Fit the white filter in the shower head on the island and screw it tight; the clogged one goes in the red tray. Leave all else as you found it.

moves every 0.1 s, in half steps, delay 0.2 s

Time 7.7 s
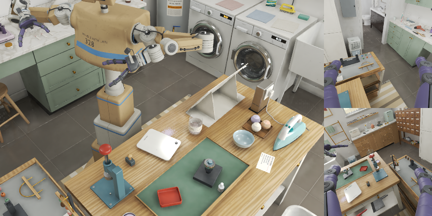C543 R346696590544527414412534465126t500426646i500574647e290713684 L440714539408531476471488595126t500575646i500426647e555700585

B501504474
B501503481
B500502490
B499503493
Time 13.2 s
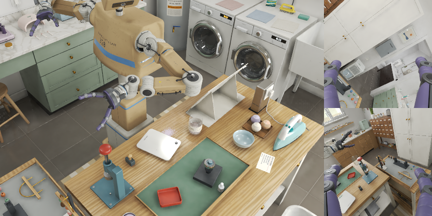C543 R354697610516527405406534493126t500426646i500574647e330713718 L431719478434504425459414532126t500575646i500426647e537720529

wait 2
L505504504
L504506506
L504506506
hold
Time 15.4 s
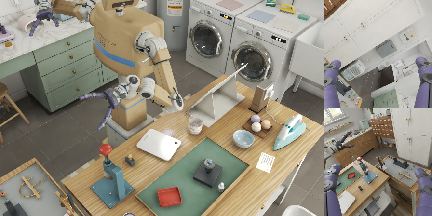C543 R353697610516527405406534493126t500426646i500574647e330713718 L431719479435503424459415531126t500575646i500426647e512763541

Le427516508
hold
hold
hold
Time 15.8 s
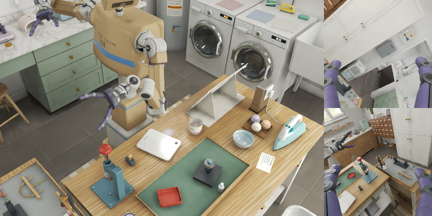C543 R353697610516527405406534493126t500426646i500574647e330713718 L431719479435503424459415532126t500575646i500426647e499768544

L516514492503496499500t500493500i500507500
L533528479506490496500t500488500i500512500
L554544464512480492500t500489500i500511500e518498499
L571558454515474489500t500491500i500511500e520498500
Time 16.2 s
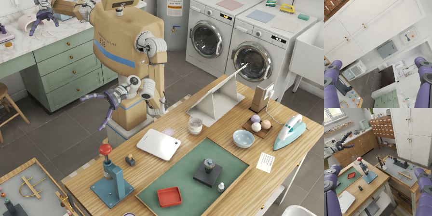C543 R353697610516527405406534493126t500426646i500574647e330713718 L434721477437506422457415529118t500568646i500433647e500769545

L586566451518470488500t500493500i500511500e527498503
L591570454518470488500t500495500i500511500e531498504
L595568460520468489500t500495500i500511500e529496503
L599570466522468490500t500494500i500510500e527496503
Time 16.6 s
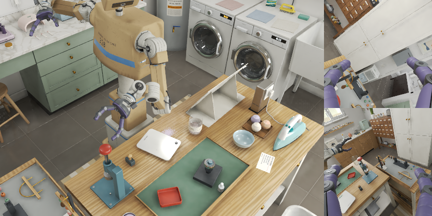C543 R353697610516527405406534493126t500426646i500574647e330713718 L448732468452518414447416512096t500558646i500445647e504769547

L600570473522468490500t500493500i500504500e524496504
L603572478523468492500t500492500i500504500e522498505
L600570484523468492500t500501500i500501500e514498502
L605572488525466493500t500497500i500513499e508500501
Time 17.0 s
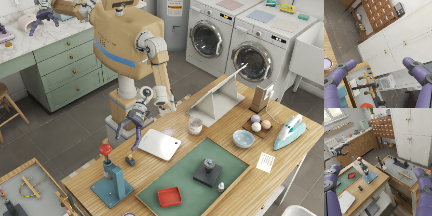C543 R353697610516527405406534493126t500426646i500574647e330713718 L469746461473534410442420488080t500551646i500454647e511770549

L604572496524466495500t500498500i500501500e496502500
L603570502525466497500t500495500e485506500
L602570510524466499500e464512502
L603572517526466500500e459514504
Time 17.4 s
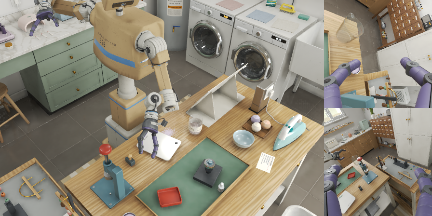C543 R353697610516527405406534493126t500426646i500574647e330713718 L491760459494549413445426462070t500547646i500460647e514770552

L603574524526464500500e464512509
L599568529527464503500e475510509
L597568539526464505500e480508507
L595568547527464507500
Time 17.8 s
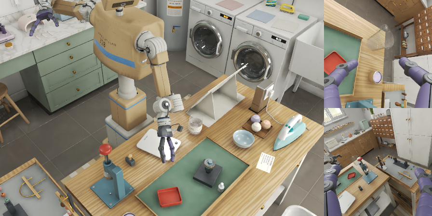C543 R353697610516527405406534493126t500426646i500574647e330713718 L515776464516566426460436435072t500545647i500456647e509774555

L591568551527462507500
L588570559528460510500
L584566564526460511500
L579568570526460515500
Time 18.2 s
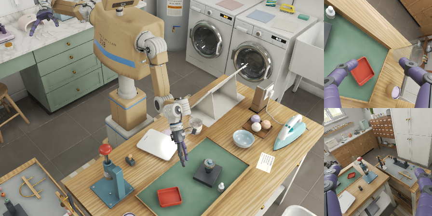C543 R353697610516527405406534493126t500426646i500574647e330713718 L535790475528579446483449416072t500545647i500456647e508775557

L574566577527458518500
L567566583526454522500
L556562582525454523500
L545556578521458522500
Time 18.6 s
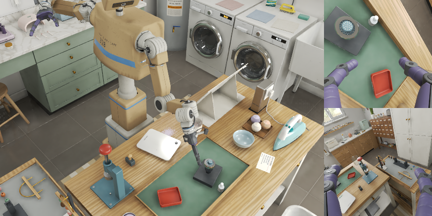C543 R353696610516527405406534493126t500426646i500574647e330713718 L550804491529591470515465408072t500545647i500456647e509775558

L533544562516468518500
L522530542512478514500
L509514519506488507500
hold
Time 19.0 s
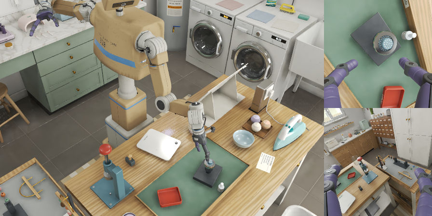C543 R354696610516527405406534493126t500426646i500574647e330713718 L557812503522597486539478411072t500545647i500456647e510775559

hold
hold
hold
hold
hold
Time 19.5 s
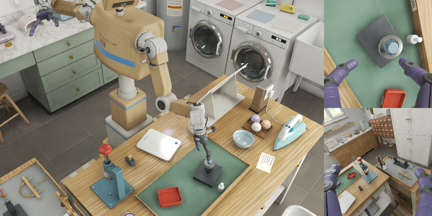C543 R353697610516527405406534493126t500426646i500574647e330713717 L558813505521597489543481412072t500545647i500456647e511775559

L500500500
hold
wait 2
L514510493503500508500
L527518481509502515500
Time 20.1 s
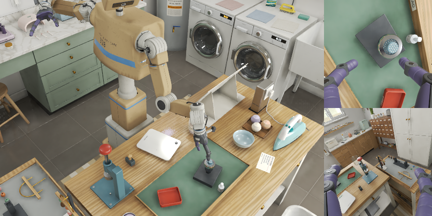C543 R353697610516527405406534493126t500426646i500574647e330713717 L557813505521597489543481412072t500545647i500456647e511775559

L540524471513512521500
L544530468516520524500
L532536476513524521500
L518540488509522515500e564448481
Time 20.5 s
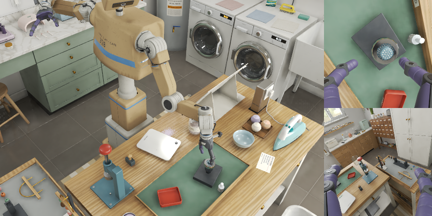C543 R354696610516527405406534493126t500426646i500574647e330713718 L564818500507600497538494408072t500545647i500456647e524767552

L505534498e539470495
L501522503499504502500
L499512502
hold
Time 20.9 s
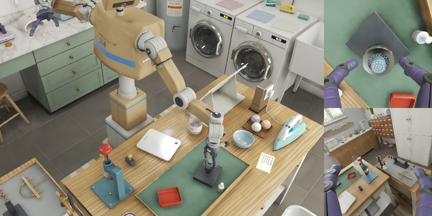C543 R354696610516527405406534493126t500426646i500574647e330713718 L566824498500600501529501404072t500545647i500456647e533760550

hold
L501502503
Lt500496500i500506500
Lt500490500i500512500
L502500501t500489500i500512500e505494498
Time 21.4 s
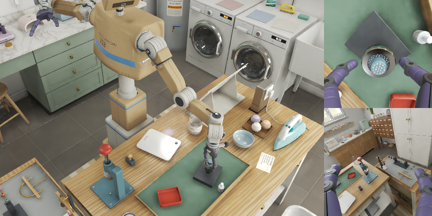C543 R354697610516527405406534493126t500426646i500574647e330713717 L566825498500600501529501404072t500545647i500456647e533760550

L502500501500498500500t500490500i500505500e508492497
Lt500499499e508492497
L501502503500498500500t500490497i500517496
L501502503500494500500t500480494i500532490
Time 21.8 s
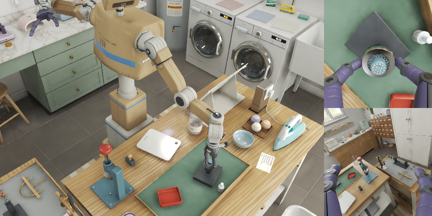C543 R354697610516527405406534493126t500426646i500574647e330713717 L566825498500600500529500404055t500536647i500465647e535759550

L501500503500472500500t500472491i500541483
L501500503498448499500t500473492i500539485
L503500503498418499500t500473492i500538486
L503500503500394500500t500474493i500536487
